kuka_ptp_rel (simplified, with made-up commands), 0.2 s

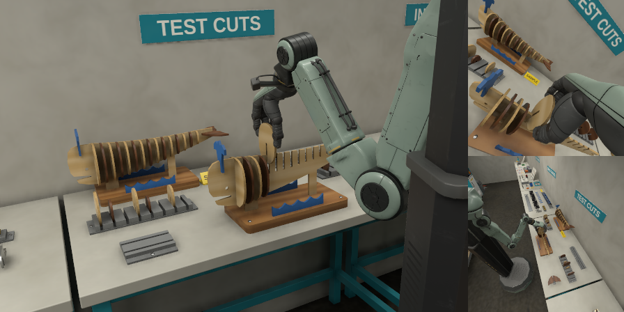R joints -42 9 136 -17 -106 9, 452 270 1023, 9 -3 -100, 93 35 7, 66, tips 19 14 149, 27 110 149, 5 89 149, -16 95 146. Torso joints 669. Base. Camera -574 341 1307, 95 2 -31, 1 -100 -5

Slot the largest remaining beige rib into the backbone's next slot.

PTP_REL {A1 -0.04, A2 -2.16, A3 -1.49, A4 0.21, A5 3.47, A6 1.10}
GRIP(51.5)
